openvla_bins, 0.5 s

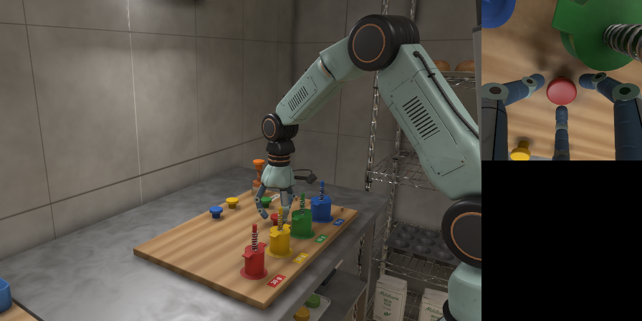R 103 153 1061, 0 97 26, -72 18 -67, 51, tips 0 -33 147, 29 17 147, -29 17 147. Base. Camera 477, 0 -97 -26

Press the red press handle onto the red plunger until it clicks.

128 128 128 128 128 128 65 128 135 128 121 124 128 134 125 128 128 128 128
